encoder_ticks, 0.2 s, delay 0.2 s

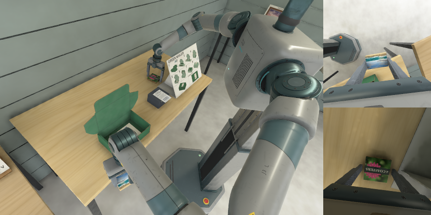R joints 38 69 -79 86 73 -52 -43, 443 -567 15, 0 0 -100, -89 45 0, 111. L joints 61 58 -76 110 72 -85 -4, 533 347 213, 0 1 -100, 82 58 0, 74. Torso joints 933. Base. Camera 483 604 910, -9 -68 -73, -99 -2 14
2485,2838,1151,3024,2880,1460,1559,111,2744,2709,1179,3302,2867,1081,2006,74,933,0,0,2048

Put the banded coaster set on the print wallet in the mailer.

2490,2846,1154,3037,2883,1451,1561,78,2744,2709,1179,3302,2867,1080,2006,63,933,0,0,2048
